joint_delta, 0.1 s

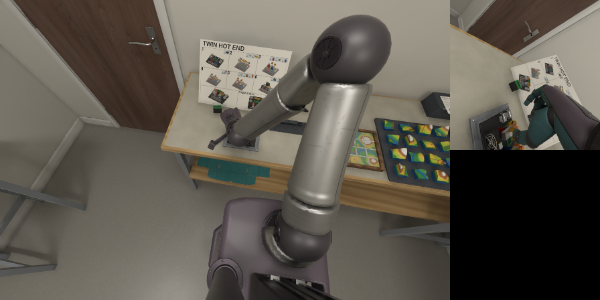R joints -5 39 30 127 33 -43 -59, 482 202 121, 36 -18 -92, 80 57 19, 36, tips 15 12 124, 15 81 125, 7 44 74, -10 40 66, -21 39 60. Torso joints 775. Base. Camera 6 164 791, 46 6 -88, 14 -99 0

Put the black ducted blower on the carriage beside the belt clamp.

R581520525437352644501501t500500500i500500500m500500499r500501500l499500499 B500500500
